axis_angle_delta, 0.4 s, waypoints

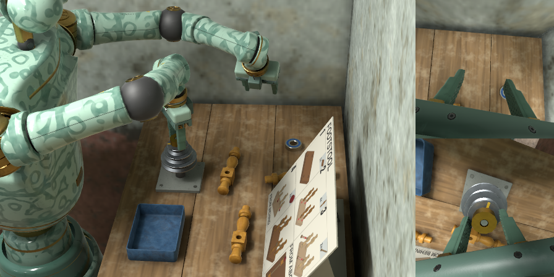R 402 103 894, -1 0 -100, -49 87 1, 47. L 617 283 938, 9 49 -87, 98 -19 -1, 66. Base. Camera 659 -1313 1992, -10 79 -61, 100 8 -5

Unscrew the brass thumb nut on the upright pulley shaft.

right position: 0.0 0.0 0.1; rotation: -0.01 0.00 -1.00 48.3
left position: -0.1 0.0 0.0; rotation: 0.76 0.65 0.03 0.2
base: 0.0 0.0 0.1
